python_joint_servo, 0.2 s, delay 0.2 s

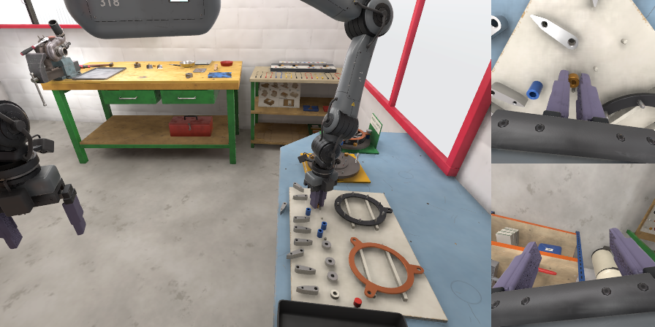R joints 65 56 -95 126 -77 -26 157, 307 -243 259, 0 0 -100, 0 100 0, 94. L joints 13 71 -87 95 -18 -24 101, 150 434 29, 0 0 -100, -9 100 0, 15. Torso joints 617. Base. Camera 753 -5 613, -82 25 -52, 30 95 -1
right.servo_j([1.129, 0.980, -1.653, 2.194, -1.336, -0.458, 2.741])
right.gripper.move(0.094)
left.servo_j([0.235, 1.233, -1.512, 1.665, -0.319, -0.417, 1.771])
left.gripper.move(0.015)
torso.move(0.617)
base.move(0.000, 0.000, 0.000)

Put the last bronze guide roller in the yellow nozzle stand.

left.servo_j([0.237, 1.255, -1.508, 1.695, -0.327, -0.425, 1.776])
left.gripper.move(0.000)
